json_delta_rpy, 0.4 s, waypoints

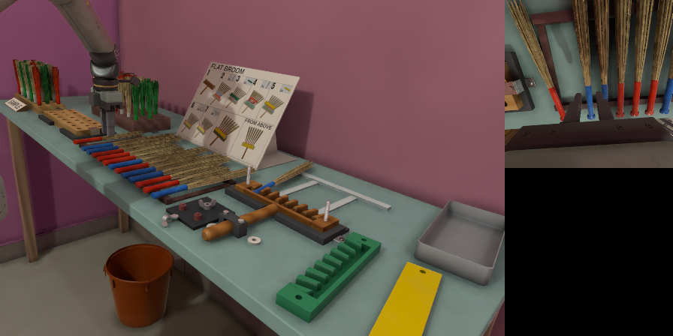R 225 591 68, 0 0 -100, 61 -79 0, 25. Camera 513 -521 373, 13 93 -34, 99 -11 8

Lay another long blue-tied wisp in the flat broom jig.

{"arm": {"position": {"x": 0.5, "y": 0.2, "z": -39.6}}}
